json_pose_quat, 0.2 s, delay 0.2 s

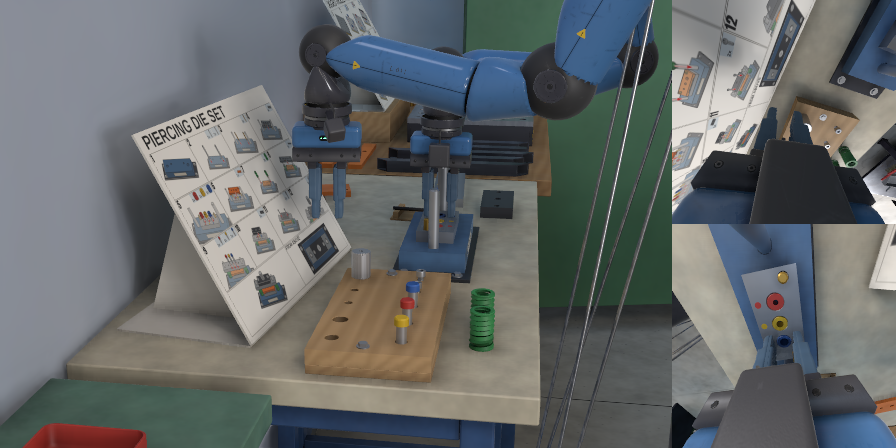R 298 -183 68, 0 0 -100, 96 -28 0, 27. L 497 -16 121, 0 0 -100, -99 16 0, 22. Base. Camera 630 1392 513, -10 -95 -28, -99 10 -1
{"right": {"position": [0.298, -0.183, 0.068], "rotation": [0.002, 0.801, 0.599, 0.002], "gripper": 0.027}, "left": {"position": [0.497, -0.016, 0.121], "rotation": [0.002, 0.647, -0.762, 0.001], "gripper": 0.022}, "base": [0.000, 0.000, 0.000]}

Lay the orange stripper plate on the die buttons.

{"right": {"position": [0.299, -0.185, 0.078], "rotation": [0.002, 0.806, 0.592, 0.002], "gripper": 0.034}, "left": {"position": [0.497, -0.016, 0.120], "rotation": [0.001, 0.647, -0.762, 0.001]}}
